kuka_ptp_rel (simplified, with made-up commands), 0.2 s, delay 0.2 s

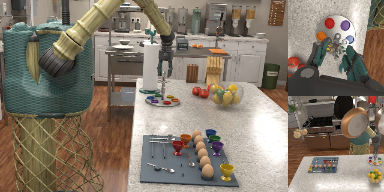R joints 142 -13 49 97 -25 -51 166, 579 274 188, -2 2 -100, -97 22 2, 50. Torso joints 687. Base. Camera 751 -1897 665, -13 95 -28, 99 15 4

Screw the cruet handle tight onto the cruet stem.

PTP_REL {A1 -3.92, A2 2.86, A3 3.85, A4 -0.20, A5 -7.18, A6 -2.86, A7 -17.43}
